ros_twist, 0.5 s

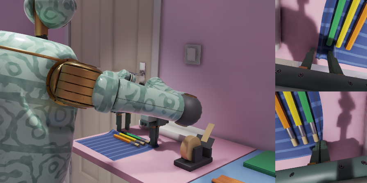R 527 -92 13, -1 0 -100, 100 0 -1, 2. L 531 99 22, -1 0 -100, -100 -1 1, 35. Base. Camera -295 -891 414, 66 73 -18, 74 -67 3

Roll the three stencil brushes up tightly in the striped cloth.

right_twist: {linear: {x: 0.000, y: 0.000, z: 0.000}, angular: {x: 0.00, y: 0.00, z: 0.00}}
right_gripper: {position: 0.000}
left_twist: {linear: {x: 0.009, y: 0.001, z: 0.009}, angular: {x: 0.00, y: 0.00, z: 0.00}}
left_gripper: {position: 0.035}
cmd_vel: {linear: {x: 0.000, y: 0.000}, angular: {z: 0.000}}
